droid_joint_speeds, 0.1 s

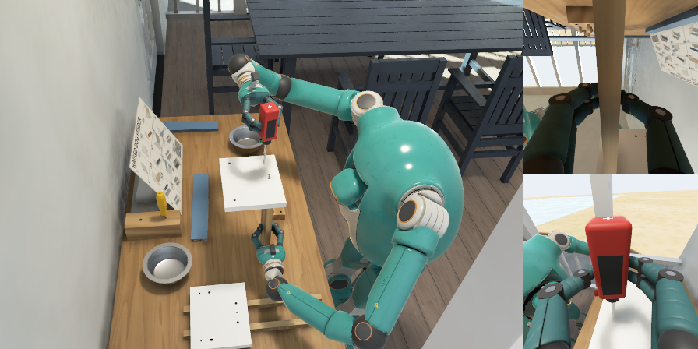R joints 80 54 -25 95 -41 73 -130, 408 -34 537, -25 93 -25, 97 26 1, 35, tips 0 -26 144, 12 26 146, -12 26 146. L joints 41 50 -56 96 -18 41 -26, 401 10 143, 2 -100 1, 100 2 5, 11, tips 0 14 145, 12 -15 146, -12 -14 146. Torso joints 474. Base. Camera 568 958 1283, -11 -72 -68, -99 12 4

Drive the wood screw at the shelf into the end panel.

[0.05, -0.17, -0.02, -0.02, -0.01, -0.14, 0.01, 0.84, 0.000, 0.000, 0.000, 0.000, 0.000, 0.000, 0.000, 0.000, 0.000, 0.00, 0.00, 0.00, 0.00, 0.00, 0.00, 0.00, 1.00, 0.000, 0.000, 0.000, 0.000, 0.000, 0.000, 0.000, 0.000, 0.000, 0.000, 0.000, 0.000, 0.00]
